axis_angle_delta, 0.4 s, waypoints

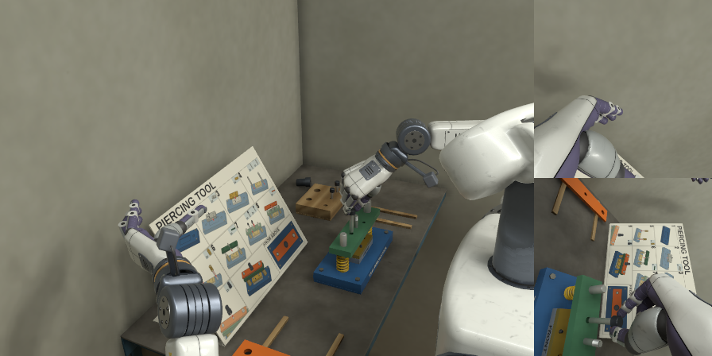R 430 -409 990, 39 -23 -89, 50 87 0, 5, tips 15 33 125, 15 61 126, 7 45 65, -10 42 58, -22 41 52. L 586 46 1196, 28 -95 13, -96 -28 2, 96, tips 15 12 123, 21 -106 124, 4 -106 125, -13 -107 122, -28 -104 102. Base. Camera 43 628 1632, 46 -77 -45, -87 -48 -6

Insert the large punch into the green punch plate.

right position: 0.0 0.0 -1.0; gripper: 0.0; thumb: 0.1 0.9 -0.2; index: 0.2 -0.9 -0.3; middle: 0.0 0.0 0.0; ring: 0.0 0.0 0.0; little: 0.0 0.0 0.1
left position: 0.0 0.0 0.0
